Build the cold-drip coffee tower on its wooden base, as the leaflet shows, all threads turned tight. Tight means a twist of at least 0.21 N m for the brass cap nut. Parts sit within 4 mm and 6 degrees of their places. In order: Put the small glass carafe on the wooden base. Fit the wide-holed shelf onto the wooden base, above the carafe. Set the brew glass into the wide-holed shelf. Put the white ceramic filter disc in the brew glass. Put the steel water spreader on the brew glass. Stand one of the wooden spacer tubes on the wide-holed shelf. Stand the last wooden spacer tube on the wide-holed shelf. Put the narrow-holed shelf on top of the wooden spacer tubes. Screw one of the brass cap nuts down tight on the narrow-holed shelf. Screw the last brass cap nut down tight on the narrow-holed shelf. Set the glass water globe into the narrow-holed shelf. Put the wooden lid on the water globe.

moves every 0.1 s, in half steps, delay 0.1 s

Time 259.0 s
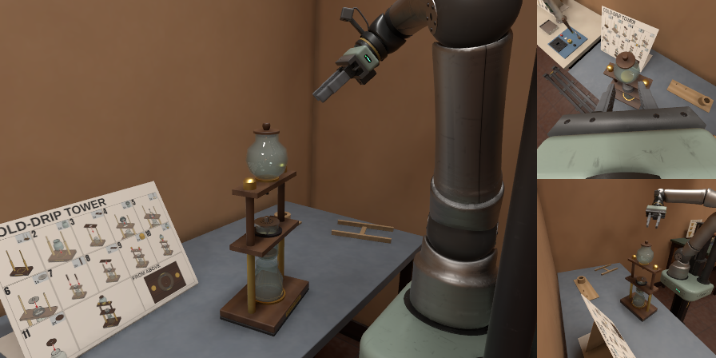C516 R523516459426568496495500600040e554484372

R531496501
R514500502
R504500501
hold
hold
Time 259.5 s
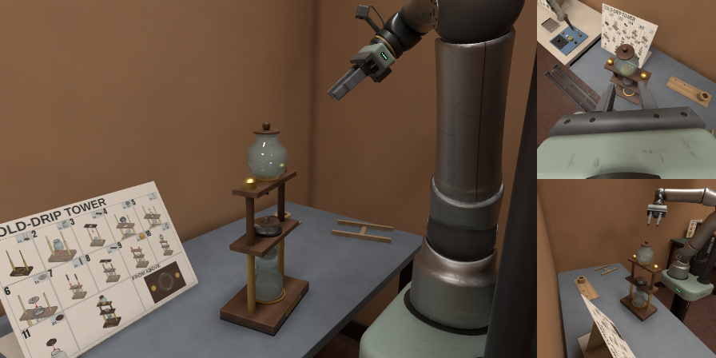C516 R529515460427568496494500600040e556483373

hold
hold
hold
hold
hold
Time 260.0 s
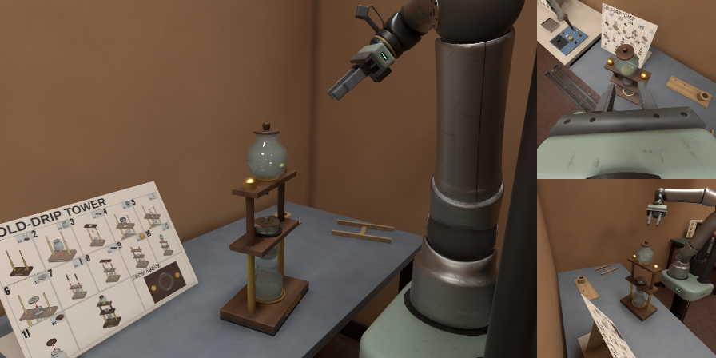C516 R529515460427568496494500600040e556483373

hold
hold
hold
hold
hold
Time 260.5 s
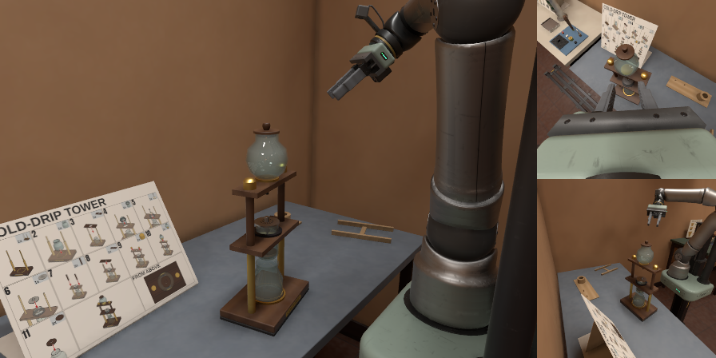C516 R529515460427568496494500600040e556483373

done
